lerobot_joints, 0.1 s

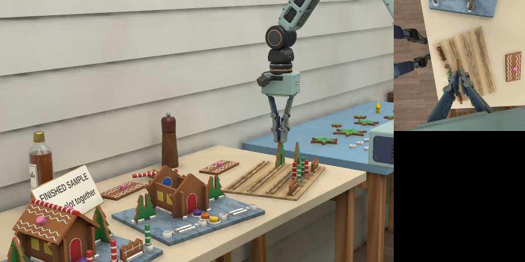R joints 23 32 14 113 -13 36 -100, 471 -89 152, 1 0 -100, 99 16 1, 6. Torso joints 450. Base. Camera -417 1389 549, 61 -76 -22, -78 -62 -3
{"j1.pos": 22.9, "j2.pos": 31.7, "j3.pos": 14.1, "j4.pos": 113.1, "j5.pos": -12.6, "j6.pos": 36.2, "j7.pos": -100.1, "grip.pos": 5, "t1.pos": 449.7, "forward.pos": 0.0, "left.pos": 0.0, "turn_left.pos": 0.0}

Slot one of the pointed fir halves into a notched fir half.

{"j1.pos": 21.6, "j2.pos": 26.6, "j3.pos": 13.8, "j4.pos": 111.5, "j5.pos": -8.9, "j6.pos": 43.0, "j7.pos": -93.5, "grip.pos": 5, "t1.pos": 449.6, "forward.pos": 0.1, "left.pos": 0.0, "turn_left.pos": 0.0}
